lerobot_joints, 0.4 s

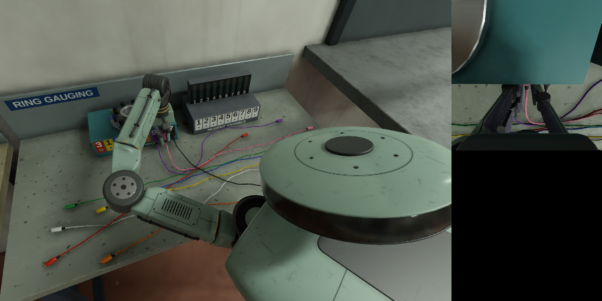R joints -32 105 77 92 -106 -102 -33, 724 -141 57, -1 0 -100, -51 -86 0, 13. Torso joints 584. Base. Camera 168 288 792, 34 -55 -76, -80 -60 8
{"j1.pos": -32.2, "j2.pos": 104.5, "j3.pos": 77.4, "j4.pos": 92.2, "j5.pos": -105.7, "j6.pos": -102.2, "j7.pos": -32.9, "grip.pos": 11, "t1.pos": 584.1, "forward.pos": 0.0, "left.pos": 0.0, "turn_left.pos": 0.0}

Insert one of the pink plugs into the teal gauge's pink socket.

{"j1.pos": -33.0, "j2.pos": 104.4, "j3.pos": 76.9, "j4.pos": 93.3, "j5.pos": -105.4, "j6.pos": -101.6, "j7.pos": -33.3, "grip.pos": 19, "t1.pos": 584.1, "forward.pos": 0.3, "left.pos": -0.2, "turn_left.pos": 0.0}
